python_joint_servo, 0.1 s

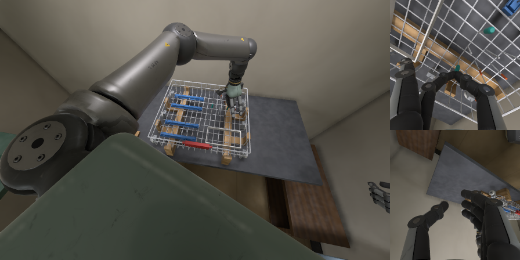R joints 109 97 -111 107 -54 18 -43, 493 -451 266, 46 45 -76, -81 57 -16, 25, tips 0 -22 145, 23 20 147, 0 21 146, -23 20 147. L joints 95 13 -117 54 -70 24 5, 658 147 170, -5 -8 -100, 62 78 -10, 0, tips 0 7 143, 23 -87 142, 0 -4 146, -23 -85 142. Torso joints 851. Base. Camera 111 34 733, 45 29 -85, 54 -84 0
right.servo_j([1.898, 1.699, -1.940, 1.870, -0.940, 0.323, -0.755])
right.gripper.move(0.025)
right.move_thumb(0.000, -0.022, 0.145)
right.move_index(0.023, 0.020, 0.147)
right.move_middle(0.000, 0.021, 0.146)
right.move_ring(-0.023, 0.020, 0.147)
left.servo_j([1.654, 0.228, -2.041, 0.934, -1.224, 0.426, 0.083])
left.gripper.move(0.000)
left.move_thumb(0.000, 0.007, 0.143)
left.move_index(0.023, -0.087, 0.142)
left.move_middle(0.000, -0.004, 0.146)
left.move_ring(-0.023, -0.085, 0.142)
torso.move(0.851)
base.move(0.000, 0.000, 0.000)

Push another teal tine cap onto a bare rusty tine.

right.servo_j([1.899, 1.695, -1.938, 1.868, -0.942, 0.324, -0.753])
right.move_index(0.023, 0.021, 0.146)
right.move_middle(0.000, 0.020, 0.146)
right.move_ring(-0.023, 0.021, 0.147)
left.servo_j([1.632, 0.221, -2.048, 0.921, -1.214, 0.430, 0.078])
left.move_thumb(0.000, -0.006, 0.137)
left.move_index(0.023, -0.089, 0.140)
left.move_middle(0.000, 0.021, 0.132)
left.move_ring(-0.023, -0.080, 0.144)
torso.move(0.850)
